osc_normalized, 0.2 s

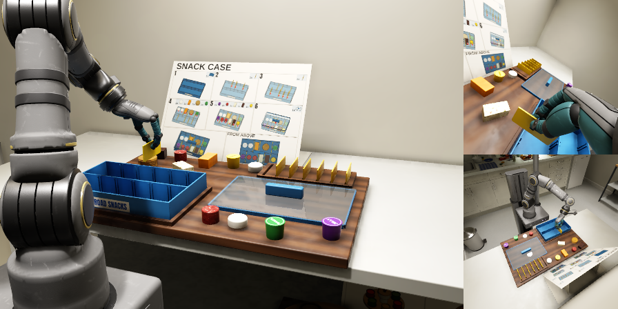R 463 83 126, 28 -6 -96, 0 -100 6, 0, tips 13 35 104, 18 44 105, 4 45 106. Base. Camera -365 -441 406, 88 35 -31, 36 -93 -2

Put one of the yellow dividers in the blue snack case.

[-0.104, 0.148, -0.061, -0.011, 0.013, -0.012, 1.00, 0.000, 0.000, 0.000, 0.000, 0.000, 0.000, 0.000, 0.000, 0.000, 0.000, 0.000, 0.000]
